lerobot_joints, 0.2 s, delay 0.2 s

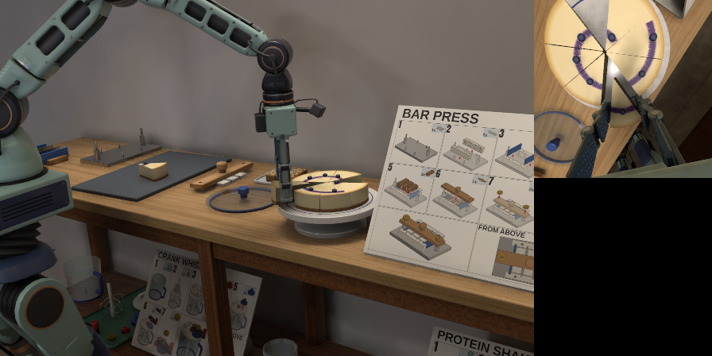R joints 43 45 -16 81 13 57 -15, 374 -466 96, 0 0 -100, -74 -67 0, 48. Torso joints 414. Base. Camera -710 -1291 538, 75 60 -29, 61 -79 -8
{"j1.pos": 43.2, "j2.pos": 44.5, "j3.pos": -16.1, "j4.pos": 80.9, "j5.pos": 13.4, "j6.pos": 56.6, "j7.pos": -14.6, "grip.pos": 35, "t1.pos": 413.6, "forward.pos": 0.0, "left.pos": 0.0, "turn_left.pos": 0.0}

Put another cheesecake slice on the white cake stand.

{"j1.pos": 43.3, "j2.pos": 45.4, "j3.pos": -15.9, "j4.pos": 80.8, "j5.pos": 13.6, "j6.pos": 55.9, "j7.pos": -14.6, "grip.pos": 53, "t1.pos": 413.7, "forward.pos": 0.0, "left.pos": 0.1, "turn_left.pos": 0.0}
